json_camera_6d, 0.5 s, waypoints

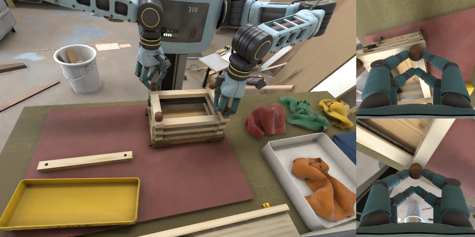R -98 -134 605, -12 64 76, -75 44 -49, 20, tips 18 -17 130, 19 19 131, -19 4 127, -19 -7 127. L 144 -34 559, -12 64 76, -3 76 -65, 20, tips 18 18 131, 19 -18 131, -19 -6 127, -19 5 127. Base. Camera 551, 12 -64 -76
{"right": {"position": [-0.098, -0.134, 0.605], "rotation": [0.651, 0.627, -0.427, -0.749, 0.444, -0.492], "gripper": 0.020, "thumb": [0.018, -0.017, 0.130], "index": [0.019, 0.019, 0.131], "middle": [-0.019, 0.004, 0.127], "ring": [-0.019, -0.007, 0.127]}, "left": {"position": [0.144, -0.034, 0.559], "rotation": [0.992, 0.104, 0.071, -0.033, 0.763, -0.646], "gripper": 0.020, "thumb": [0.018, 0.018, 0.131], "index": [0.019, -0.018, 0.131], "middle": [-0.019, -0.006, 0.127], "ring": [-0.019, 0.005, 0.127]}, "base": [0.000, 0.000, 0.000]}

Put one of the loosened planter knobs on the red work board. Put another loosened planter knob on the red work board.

{"right": {"position": [-0.104, -0.119, 0.592], "rotation": [0.948, -0.154, 0.280, 0.295, 0.755, -0.586], "gripper": 0.006, "thumb": [0.019, -0.002, 0.124], "index": [0.019, -0.007, 0.119], "middle": [-0.019, -0.008, 0.120], "ring": [-0.019, 0.006, 0.120]}, "left": {"position": [0.154, -0.019, 0.548], "rotation": [0.437, -0.653, 0.619, 0.891, 0.406, -0.201], "gripper": 0.006, "thumb": [0.018, 0.001, 0.124], "index": [0.019, 0.006, 0.120], "middle": [-0.019, 0.005, 0.121], "ring": [-0.019, -0.006, 0.121]}, "base": [0.000, 0.000, 0.000]}
